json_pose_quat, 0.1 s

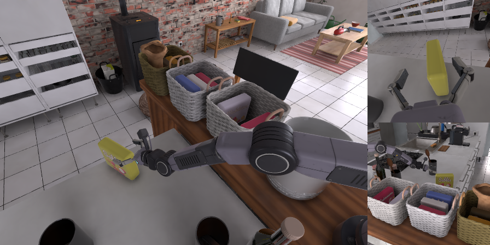R 758 -164 1109, 89 -32 -32, -34 -94 1, 85. Camera 479 195 1624, 14 -71 -69, -98 -18 -1
{"arm": {"position": [0.758, -0.164, 1.109], "rotation": [0.102, 0.802, -0.137, 0.573], "gripper": 0.085}}

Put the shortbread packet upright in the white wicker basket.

{"arm": {"position": [0.759, -0.165, 1.101]}}
